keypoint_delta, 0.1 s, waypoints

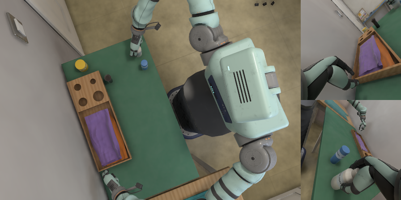R -66 1101 365, 0 100 0, -40 0 -91, 34, tips 12 15 104, 18 62 105, 3 62 105. L -186 1092 -216, -21 96 17, 74 27 -61, 7, tips 12 -26 105, 13 -53 105, 5 -37 63. Base. Camera 1165, 0 99 11, 100 0 0

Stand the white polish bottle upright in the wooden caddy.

R499500500496500487507500513t501511498i499492499m500497499 L499500501504501497497498502t499501500i500500500 B501500500
